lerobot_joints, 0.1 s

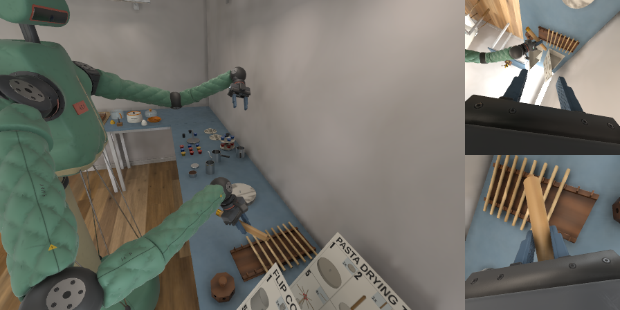R joints 40 57 -63 111 30 -76 -78, 743 -361 128, 46 -20 -87, -69 -70 -20, 27. L joints 62 36 -46 92 107 -84 149, 832 105 497, -12 -76 -64, 97 5 -25, 52. Torso joints 871. Base. Camera 534 -930 789, 22 85 -48, 97 -23 3
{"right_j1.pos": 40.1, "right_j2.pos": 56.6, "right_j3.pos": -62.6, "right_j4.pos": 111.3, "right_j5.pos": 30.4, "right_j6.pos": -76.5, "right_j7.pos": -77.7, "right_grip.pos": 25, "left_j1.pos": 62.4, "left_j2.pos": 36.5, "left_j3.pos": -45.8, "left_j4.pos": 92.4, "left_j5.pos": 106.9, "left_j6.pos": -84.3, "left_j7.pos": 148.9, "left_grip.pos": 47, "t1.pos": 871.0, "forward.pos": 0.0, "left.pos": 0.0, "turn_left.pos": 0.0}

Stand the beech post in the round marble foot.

{"right_j1.pos": 40.1, "right_j2.pos": 57.4, "right_j3.pos": -63.0, "right_j4.pos": 113.6, "right_j5.pos": 28.9, "right_j6.pos": -70.9, "right_j7.pos": -81.7, "right_grip.pos": 0, "left_j1.pos": 65.3, "left_j2.pos": 32.3, "left_j3.pos": -50.7, "left_j4.pos": 89.4, "left_j5.pos": 105.0, "left_j6.pos": -89.5, "left_j7.pos": 150.7, "left_grip.pos": 47, "t1.pos": 871.1, "forward.pos": 0.0, "left.pos": 0.0, "turn_left.pos": 0.0}
